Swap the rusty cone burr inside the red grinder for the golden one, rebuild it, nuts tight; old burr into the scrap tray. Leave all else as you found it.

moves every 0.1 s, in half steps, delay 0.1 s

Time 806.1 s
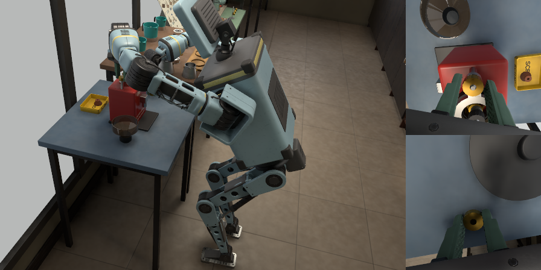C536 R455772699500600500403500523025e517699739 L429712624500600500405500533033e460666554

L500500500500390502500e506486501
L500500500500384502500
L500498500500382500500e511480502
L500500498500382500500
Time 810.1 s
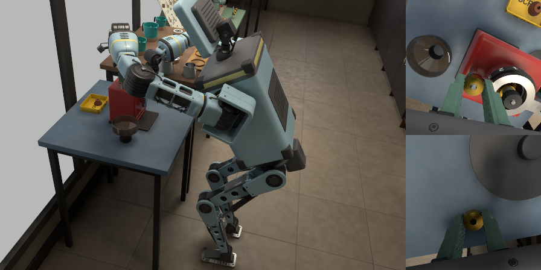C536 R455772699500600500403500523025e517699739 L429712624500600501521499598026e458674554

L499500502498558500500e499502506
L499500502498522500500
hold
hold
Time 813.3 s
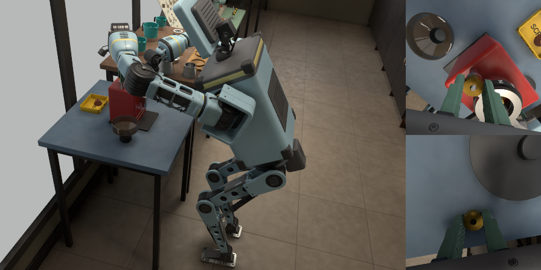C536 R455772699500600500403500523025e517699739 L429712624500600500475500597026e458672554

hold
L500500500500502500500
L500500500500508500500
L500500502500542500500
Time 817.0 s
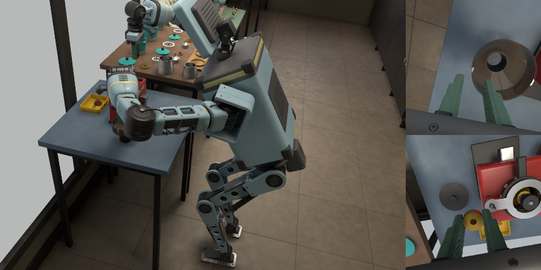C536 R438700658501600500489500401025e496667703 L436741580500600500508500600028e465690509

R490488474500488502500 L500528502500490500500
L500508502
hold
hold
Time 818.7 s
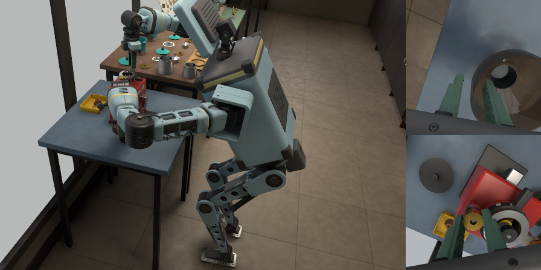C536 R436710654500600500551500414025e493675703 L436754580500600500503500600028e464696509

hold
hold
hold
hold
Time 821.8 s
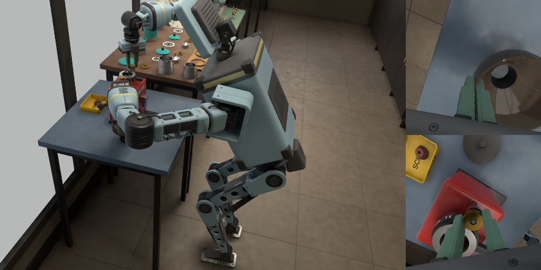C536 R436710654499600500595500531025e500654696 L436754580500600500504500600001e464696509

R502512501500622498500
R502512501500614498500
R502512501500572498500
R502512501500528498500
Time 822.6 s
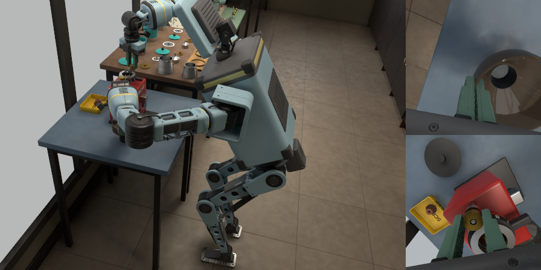C536 R436710654499600500587501450025e501651695 L436754580500600500504500600001e464696509

R502510501500382498500e487532522
R500500502498382500500
R500498498500382500500
R500498500500382502500
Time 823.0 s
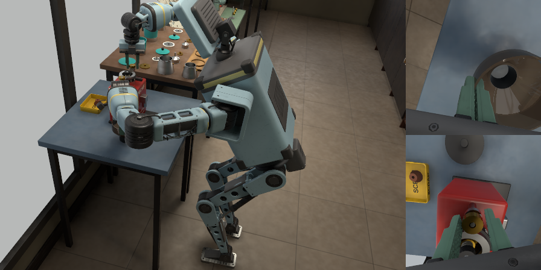C536 R436711654500600500594500535032e499658699 L436754580500600500504500600001e464696509

R498498500500380502500
R500500500500380500500
R500500500500382500500
R498500500500382500500e497514507
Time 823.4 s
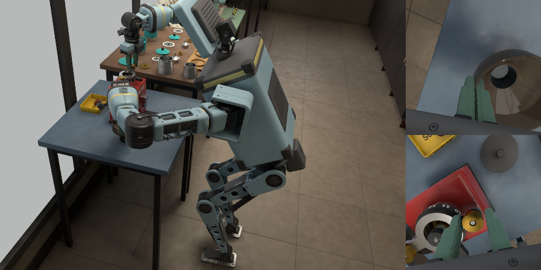C536 R436711654500600500531500595032e497663701 L436754580500600500504500600001e464696509

R500500500500382500500
R500498498500380500500
R500500500500386500500e499510506
R500500500500392500500
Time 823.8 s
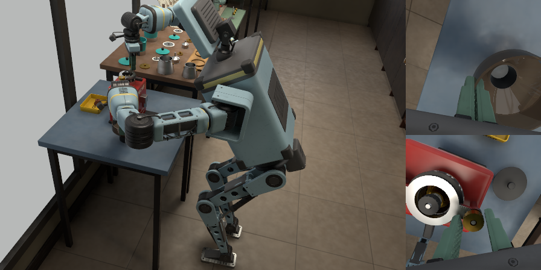C536 R436711654500600500446500584032e496665702 L436754580500600500504500600001e464696509

R500498500500392500500
R500500500500386500500e497512503
R500500500500382500500
R500498498500382500500
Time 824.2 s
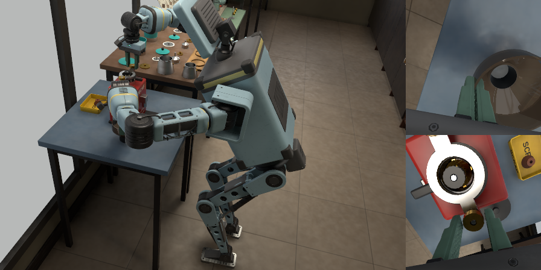C536 R436711654500600500401500516032e495668702 L436754580500600500504500600001e464696509

R498500500500380500500
R500502500500380500500
R500500500500380502500e499508504
R500500500500382502500
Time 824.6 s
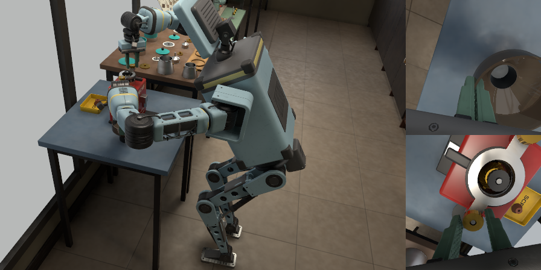C536 R436711654500600500426500433032e494671703 L436754580500600500504500600001e464696509

R500498500500382500500
R500500500500384500467
R500500500500452500500
R500500500500548500500
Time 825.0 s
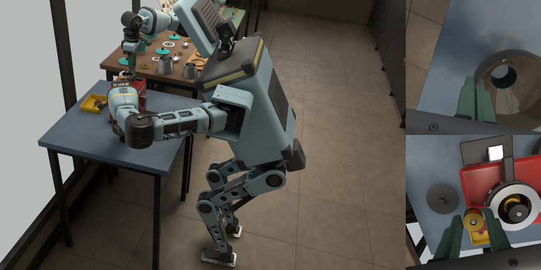C536 R436711654500600500498500400024e493674703 L436754580500600500504500600001e464696509

R500500500500604498500e506484499
R500500500500618498500
R500502500500618500500
R500502500500620500500
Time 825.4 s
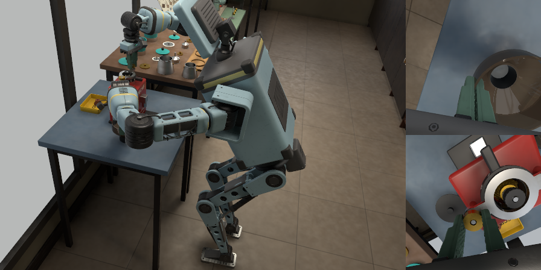C536 R436711654500600500432500427024e494671703 L436754580500600500504500600001e464696509

R500502500500620498500
R500502500500618500500e508480498
R500502500500620500500
R500502500500620498500
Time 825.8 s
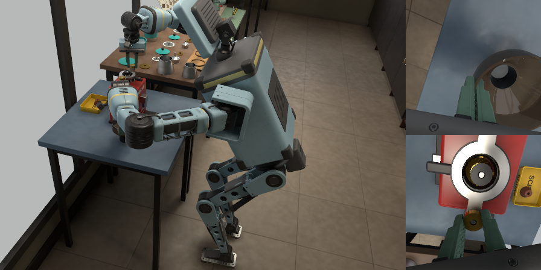C536 R436711654500600500400500508024e495667702 L436754580500600500504500600001e464696509

R500502500500620500500
R500502500500620500500
R500502500500620498500e507482494
R500502500500620498500
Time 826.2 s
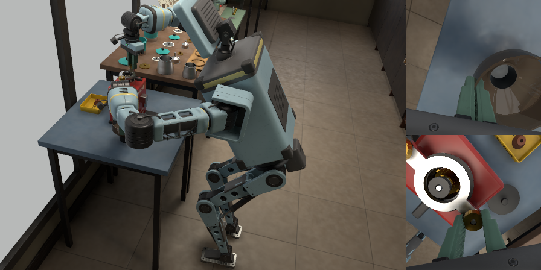C536 R436711654500600500444500583024e496664701 L436754580500600500504500600001e464696509

R500502500500618500500
R500502500500618500500
R502504500500620498500e508478490
R502504500500620498500
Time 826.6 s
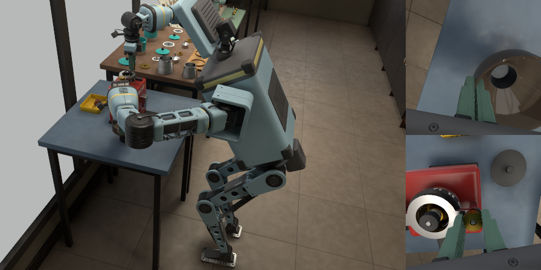C536 R436711654500600500530500595024e498660700 L436754580500600500504500600001e464696509

R502504500500618498500
R502504500500618498500
R502504500500620498500
R502504501500620498500e511476487
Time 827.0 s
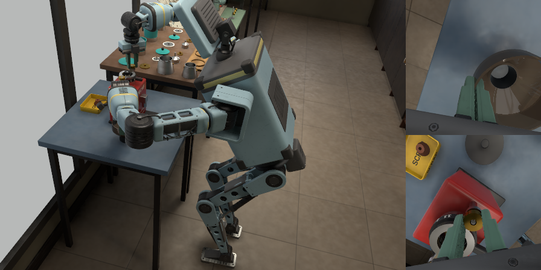C536 R436710654500600500593500536024e500655697 L436754580500600500504500600001e464696509

R502504501500618498500
R502506501501618498500
R502506501501584498500
R502506501500536498500
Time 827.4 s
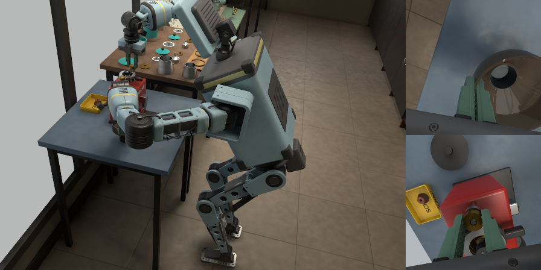C536 R436710654500600500588500453024e502651694 L436754580500600500504500600001e464696509

hold
hold
R502504500500448500510e490522517
R502504500500400500509
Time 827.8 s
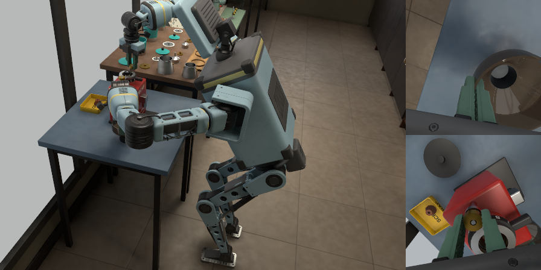C536 R436710654499600500586500449024e501652695 L436754580500600500504500600001e464696509

R500502502500382500500
R500498500500380500500
R500498500500380500500
R500500500500380500500
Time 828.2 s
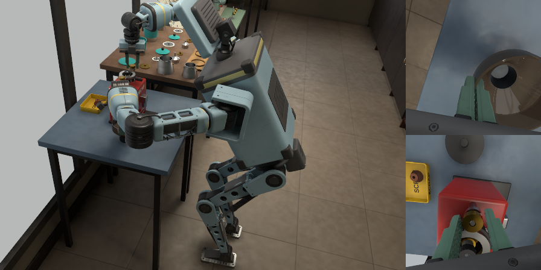C536 R436711654500600500594500535033e499658699 L436754580500600500504500600001e464696509

R500500500500382500500
R498500500500382502500
R498500500500380502500e496514507
R500500500500380500500
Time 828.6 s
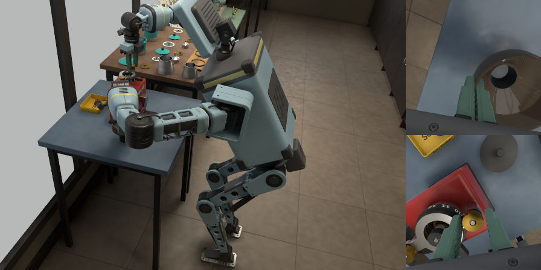C536 R436711654500600500532500595033e497663701 L436754580500600500504500600001e464696509

R500500500500380500500
R500500500500382500500e497512505
R500500500500388500500
R500500500500392500500e499508502
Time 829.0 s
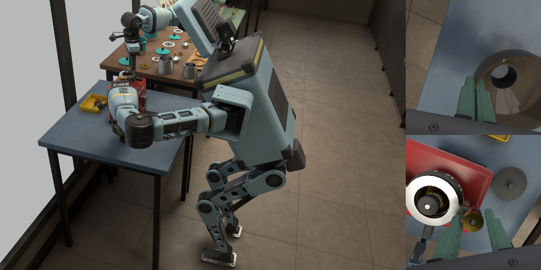C536 R436711654500600500446500584033e496666702 L436754580500600500504500600001e464696509

R500500500500390500500
R500500500500386502500
R500500500500382500500
R500500500500382500500
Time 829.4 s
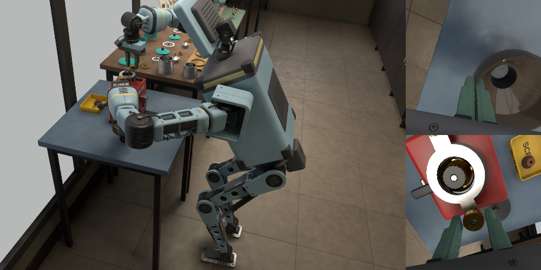C536 R436711654500600500401500517033e495669703 L436754580500600500504500600001e464696509

R500500500500382500500e496510501
R500500500500380500500
R500500500500380500500
R500500500500380500500
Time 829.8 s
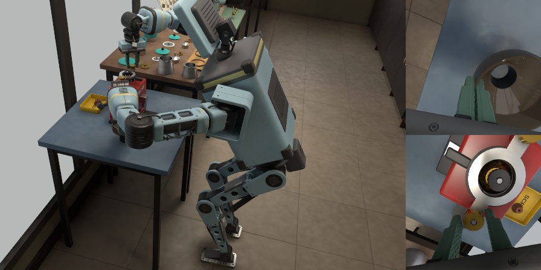C536 R436711654500600500426500433033e494672703 L436754580500600500504500600001e464696509

R500500500500382502500
R500500500500384502467e498504500
R500500500500452500500e506482499
R500500500500548498500
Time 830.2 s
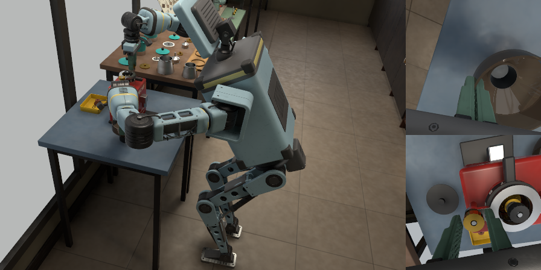C536 R436711654500600500499500400026e494672703 L436754580500600500504500600001e464696509

R500500500500604498500e507478496
R500500500500618498500
R500500500500618500500
R500502500500620500500
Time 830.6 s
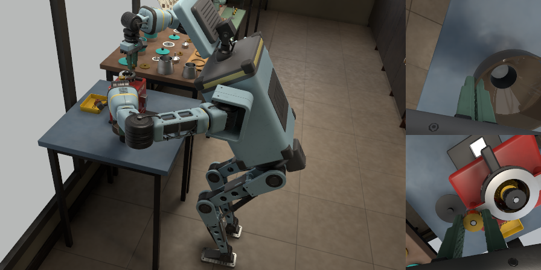C536 R436711654500600500432500427025e495668703 L436754580500600500504500600001e464696509

R500502500500620498500e507480496
R500502502500620498500
R500502502500614498500
R500502502500608498500
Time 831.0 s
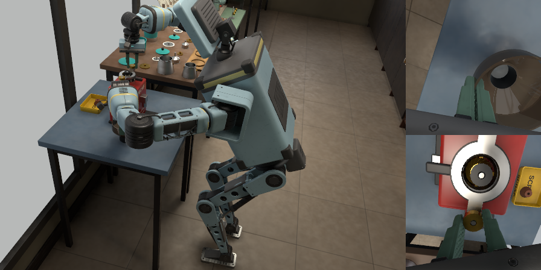C536 R436711654499600500400500508025e496664702 L436754580500600500504500600001e464696509

R500502502500608498500
R502502501500612498500
R502502501500618498500
R502502500500620498500
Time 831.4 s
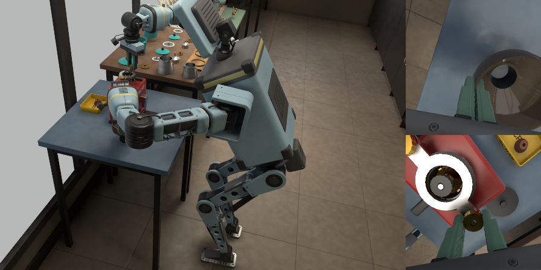C536 R436711654499600500439499579025e497662701 L436754580500600500504500600001e464696509

R502502500500618498500
R502502500500618498500
R502504501500620498500e508480490
R502504500498620499500
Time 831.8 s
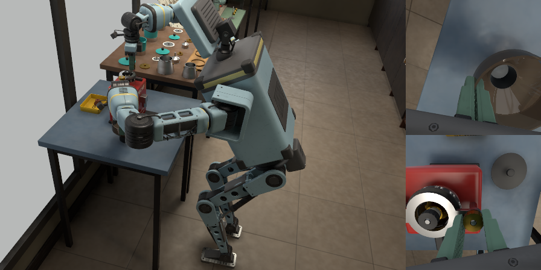C536 R436711654499600501524499597025e499658699 L436754580500600500504500600001e464696509

R502504500498620499500
R502504500500618498500
R502504500500618498500e510476483
R502504500500620498500
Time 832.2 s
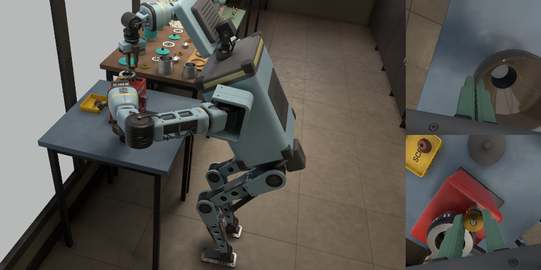C536 R436711654500600500591500542025e501653696 L436754580500600500504500600001e464696509

R502504500500620498500
R502506500500618498500
R502506500500596498500
R502506501500550498500
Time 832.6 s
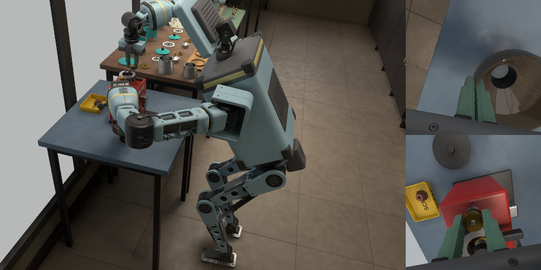C536 R436711654499600500591501458025e503649692 L436754580500600500504500600001e464696509

hold
hold
R502504500500450498510e486532526
R502504500500400498507
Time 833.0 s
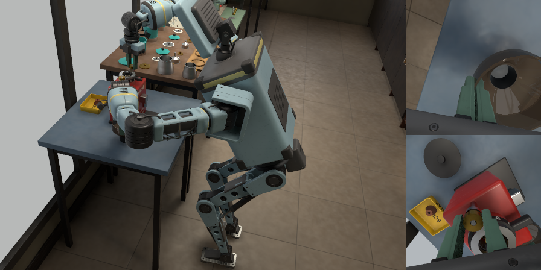C536 R436711654499600500586501449026e502651694 L436754580500600500504500600001e464696509

R499502502500380500500
R500498500500380502500
R500498498500380500500
R500498500500380500500
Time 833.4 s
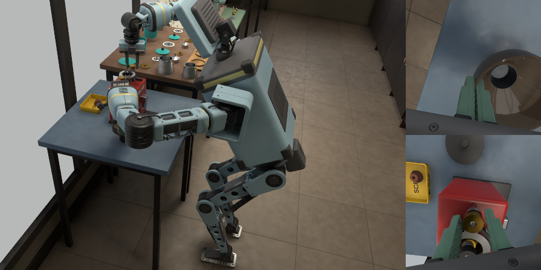C536 R436711654500600500594500535032e499657698 L436754580500600500504500600001e464696509

R500500500500382500500
R500500500500382500500
R500500500498382500500
R500500500498382500500
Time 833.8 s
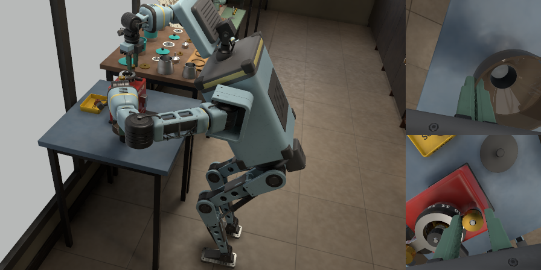C536 R436711654500600500532500595032e497662701 L436754580500600500504500600001e464696509

R500500500500380502500
R498500500500382502500e495512503
R500502500500388500500e498504500
R500500500500392500500
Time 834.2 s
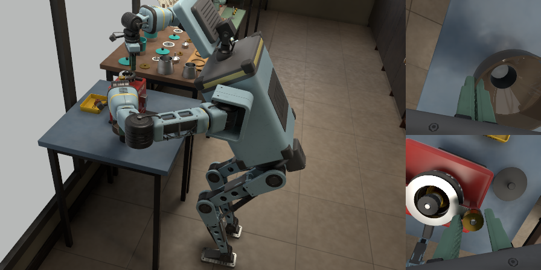C536 R436711654500600500447500585032e496665702 L436754580500600500504500600001e464696509

R500500498500390500500
R500500500500386500500e497512503
R500500500500382502500
R500498500500380502500
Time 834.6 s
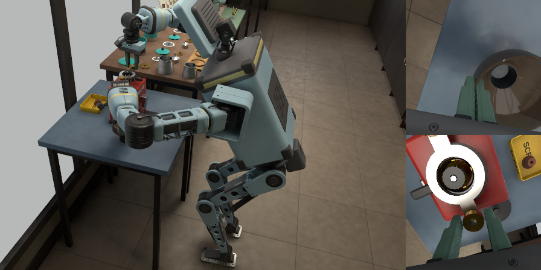C536 R436711654500600500401500516032e495668703 L436754580500600500504500600001e464696509

R500500500500382500500
R500500500500380500500
R498500500500382500500e496510499
R500500500500382502500
